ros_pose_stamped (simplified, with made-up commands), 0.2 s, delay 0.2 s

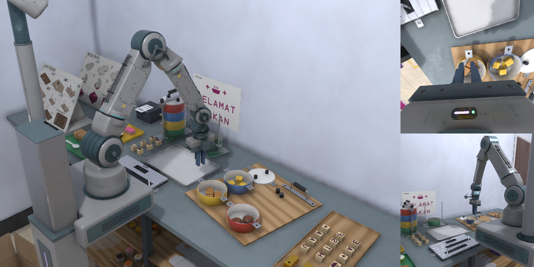R 466 -79 149, 1 0 -100, 98 -21 1, 14. Base. Camera -634 -1107 1091, 64 60 -47, 69 -73 1
pose: {position: {x: 0.4662, y: -0.0791, z: 0.1491}, orientation: {x: 0.778, y: 0.628, z: 0.002, w: 0.002}}
gripper: {position: 0.0143}
base: {forward: 0.0000, left: 0.0000, turn_left: 0.000}

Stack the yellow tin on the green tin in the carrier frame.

pose: {position: {x: 0.4018, y: -0.1400, z: 0.1207}, orientation: {x: 0.775, y: 0.632, z: -0.002, w: 0.001}}
